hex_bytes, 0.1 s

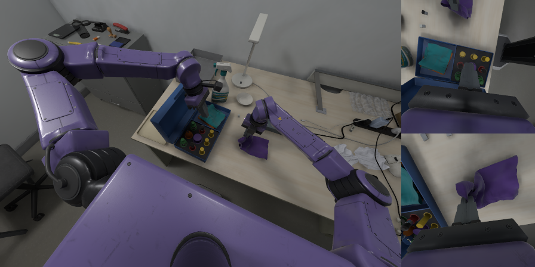R 238 607 321, -3 100 2, 88 4 -48, 3. L 18 465 341, 31 94 -15, -43 0 -90, 0. Base. Head 25 62. Camera 697, 0 88 47, 100 0 0

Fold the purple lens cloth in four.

7FE8417E88487FF800FF6800800800800800800FF3800800800800800
